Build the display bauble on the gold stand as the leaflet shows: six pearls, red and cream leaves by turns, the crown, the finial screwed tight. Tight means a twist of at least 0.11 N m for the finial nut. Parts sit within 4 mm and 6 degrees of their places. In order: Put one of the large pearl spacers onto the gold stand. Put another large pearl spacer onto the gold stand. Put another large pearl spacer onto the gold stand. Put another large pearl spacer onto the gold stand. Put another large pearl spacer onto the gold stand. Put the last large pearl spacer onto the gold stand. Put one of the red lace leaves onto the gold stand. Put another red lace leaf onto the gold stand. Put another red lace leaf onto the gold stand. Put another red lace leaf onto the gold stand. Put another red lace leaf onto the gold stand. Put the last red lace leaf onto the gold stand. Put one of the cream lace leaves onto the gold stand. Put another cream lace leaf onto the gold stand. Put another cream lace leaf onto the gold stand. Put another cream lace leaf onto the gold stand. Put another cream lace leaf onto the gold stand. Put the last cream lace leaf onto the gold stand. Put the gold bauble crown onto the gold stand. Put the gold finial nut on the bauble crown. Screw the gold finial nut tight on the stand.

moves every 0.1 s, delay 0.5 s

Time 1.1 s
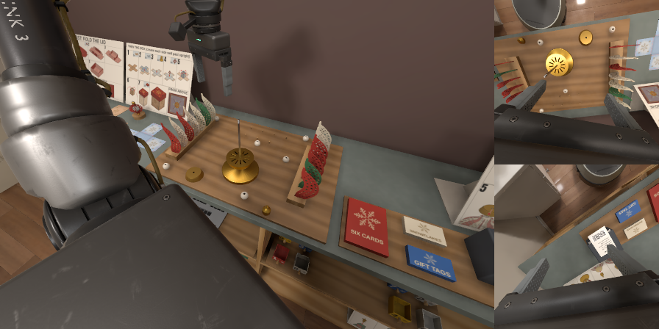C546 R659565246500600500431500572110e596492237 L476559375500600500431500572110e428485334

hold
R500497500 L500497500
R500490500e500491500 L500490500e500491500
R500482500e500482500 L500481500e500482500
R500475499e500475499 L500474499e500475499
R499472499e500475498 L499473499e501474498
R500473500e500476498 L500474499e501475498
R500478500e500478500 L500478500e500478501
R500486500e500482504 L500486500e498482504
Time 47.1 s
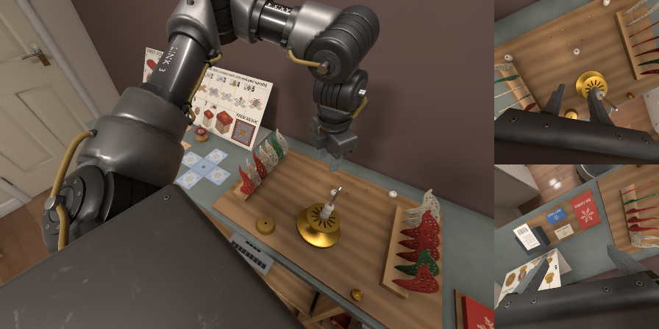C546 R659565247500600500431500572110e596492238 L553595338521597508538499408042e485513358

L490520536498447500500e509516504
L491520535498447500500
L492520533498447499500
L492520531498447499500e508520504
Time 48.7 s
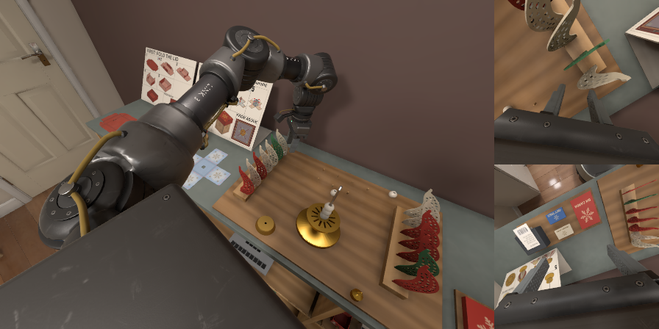C547 R659565246500600500431500572110e596492237 L541626389491600498483500599042e496538362

L499503504501490500500
L500501501
L500500500500500500500
hold
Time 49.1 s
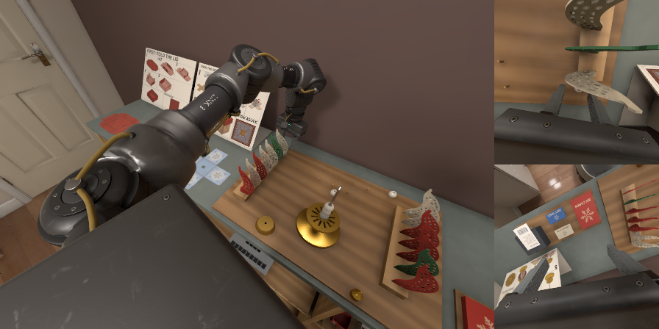C546 R659565247500600500431500572110e596492238 L540632398496600495425500566042e498547363

hold
hold
hold
L501504499
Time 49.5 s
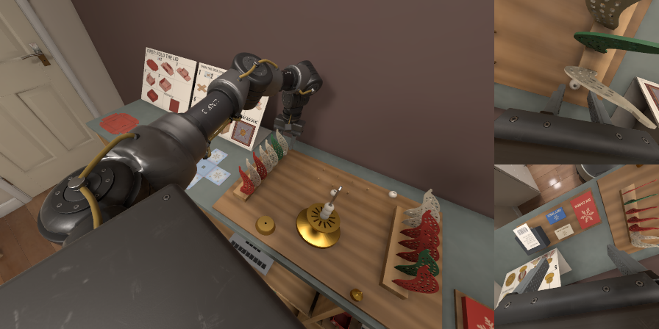C546 R659565247500600500431500572110e596492238 L540635401497600496413500550042e499550362

L501511499
L501520499
L501526500
L501523500
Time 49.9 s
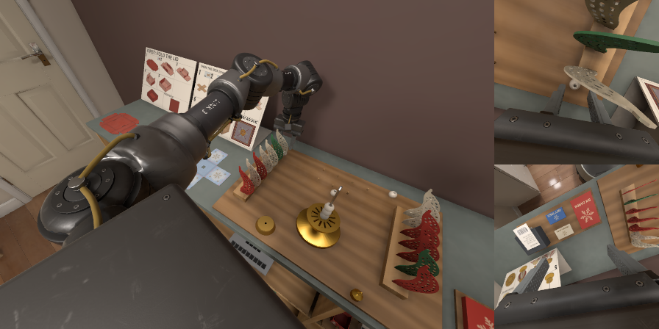C546 R659565247500600500431500572110e596492238 L540635401497600495414500550042e499550362

L501516499
L501507499
hold
hold
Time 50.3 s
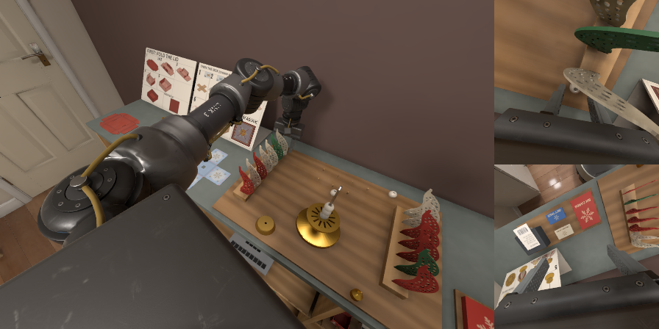C546 R659565247500600500431500572110e596492238 L540640401497600495414500550042e500553362

hold
L500500501500500500460
L500500500500500500460
L500500500500500500462
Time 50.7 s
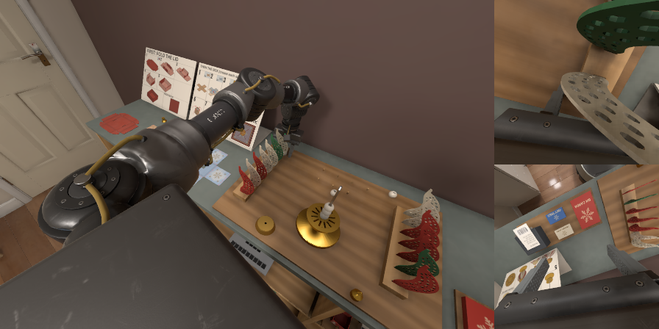C546 R659565247500600500431500572110e596492238 L540646401497600495414500550042e501558361

hold
L499498500
L500491500500501500500
L500480500500502500500
L500463499500510500500
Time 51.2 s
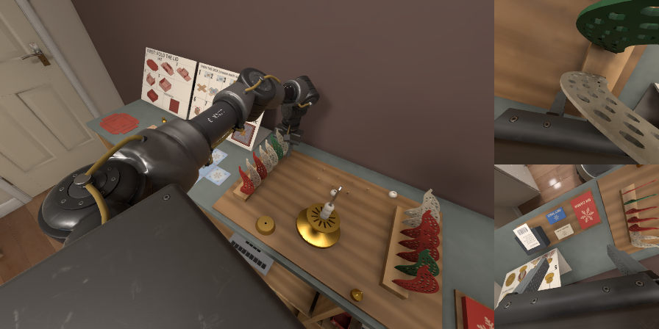C546 R659565247500600500431500572110e596492238 L540646401497600495414500550024e502558361

L500448497500519500500e492458502
L502439489500527500500e489446500
L503439479500530500500e487445498
L505447465500530500500e484450497
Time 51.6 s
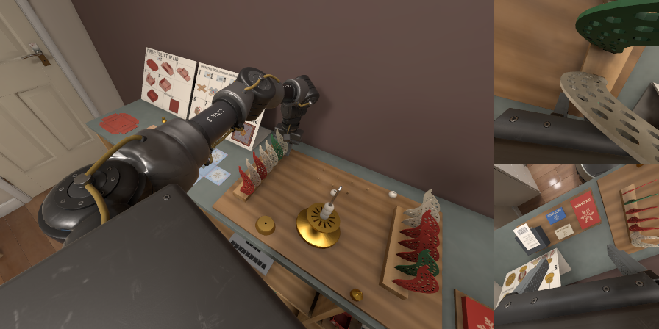C546 R659565247500600500431500572110e596492238 L540644401497600496414500551023e501557361

L508456453499529501500e485451492
L509467444499525501500
L510473439499523501500
L511477437499521500500e498470488
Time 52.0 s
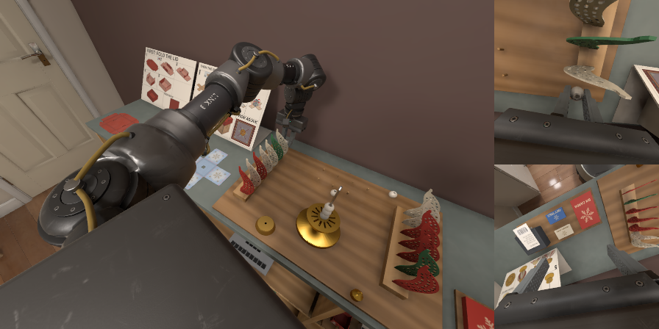C547 R659565246500600500431500572110e596492237 L541626399497600497428500569023e498542362

L512478437499521500500e503470485
L512479436499520500500e507474484
L512479436499520500500e510479484
L512480436499520500500e513480482
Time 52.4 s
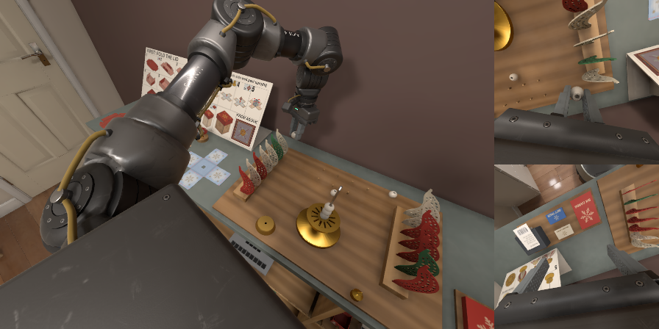C546 R659565247500600500431500572110e596492237 L543608383495600499459499591023e492523360

L512479436499521500500
L512479436499521500500
L512480438499520500500
L511485446499517500500
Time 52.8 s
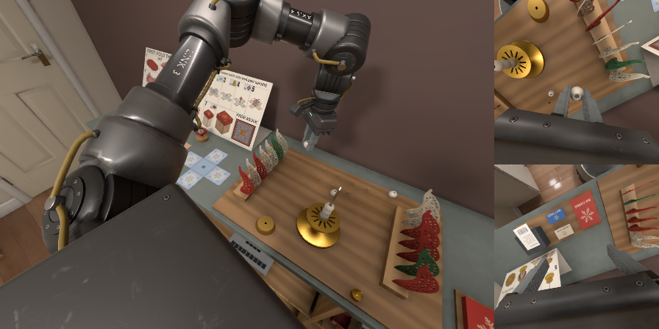C546 R659565247500600500431500572110e596492238 L548599358495600500487499599023e492512355

L509491457499513500500
L505502474499508500500
L502510488500504500500
L500510496
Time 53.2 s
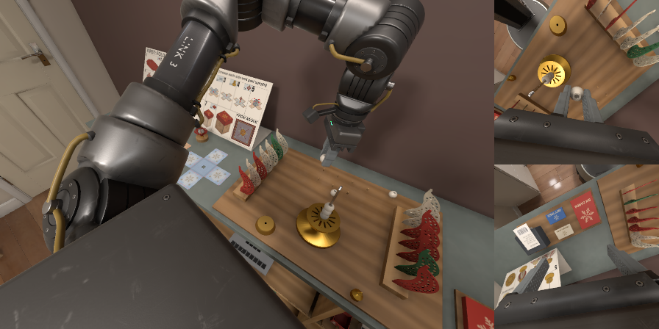C546 R659565247500600500431500572110e596492237 L552591334495600501515499599023e497504347

L500504499
hold
hold
hold
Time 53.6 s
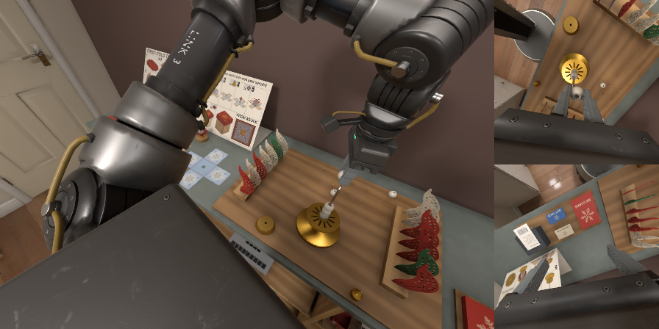C546 R659565247500600500431500572110e596492238 L555587317495600502533500594023e504500341

hold
hold
L500506500e502500499
L501513499
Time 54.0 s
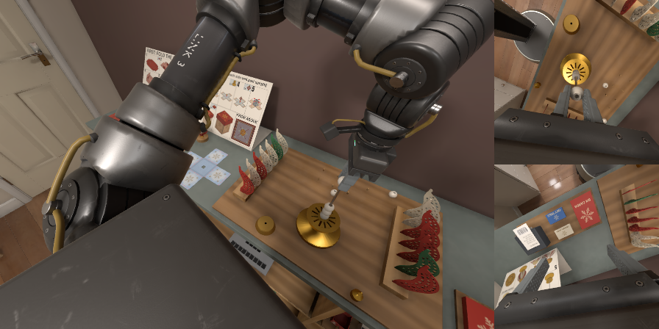C546 R659565247500600500431500572110e596492237 L556590316495600502535500594023e505502341

L501525499
L500536500
L500541501
L500540500
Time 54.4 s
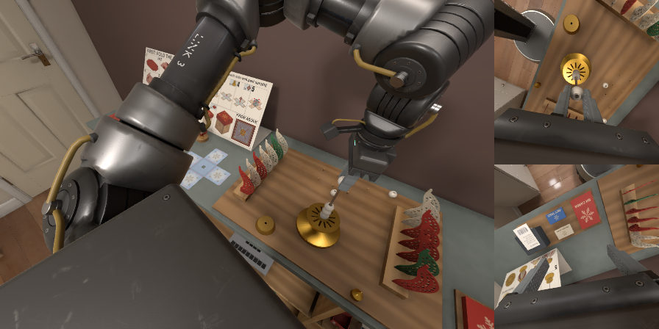C546 R659565247500600500431500572110e596492238 L556590316495600502534500594023e505502341

L500531500
L499519499
L499508499
hold
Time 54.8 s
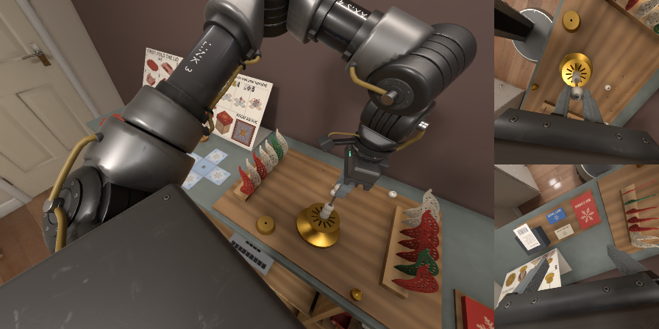C546 R659565247500600500431500572110e596492238 L556599316495600502534500594023e508507342

L500500500
hold
hold
L500500500500500500515
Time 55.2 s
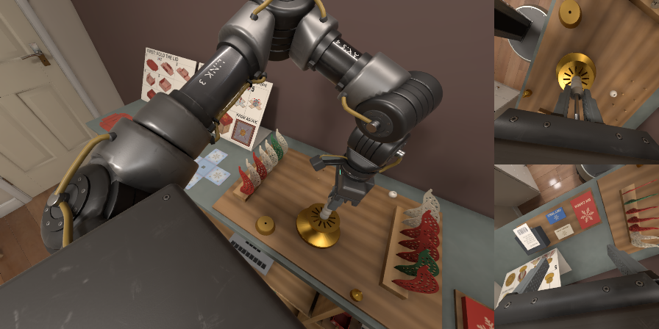C546 R659566247500600500431500572110e596492238 L556611315495600502534500594023e512516345

hold
hold
hold
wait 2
L500495500
